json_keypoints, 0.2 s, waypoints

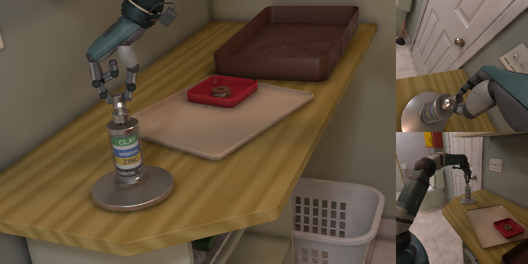R 724 220 194, -1 0 -100, 96 30 -1, 9, tips 15 29 124, 16 60 125, 7 45 62. Base. Camera 374 1159 565, 20 -89 -42, -98 -17 -10
{"arm": {"points": [724.3, 220.5, 313.7, 710.0, 215.9, 193.8, 737.3, 224.4, 193.6], "thumb": [15.0, 28.8, 124.2], "index": [16.2, 59.8, 125.4], "middle": [6.8, 44.8, 62.3]}, "base": [0.0, 0.0, 0.000]}

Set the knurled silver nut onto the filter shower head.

{"arm": {"points": [723.9, 220.5, 310.2, 713.7, 217.3, 190.2, 732.8, 223.2, 190.1], "thumb": [17.9, 44.8, 119.1], "index": [18.4, 44.6, 119.9], "middle": [6.8, 44.9, 62.3]}, "base": [-0.1, 0.0, 0.000]}
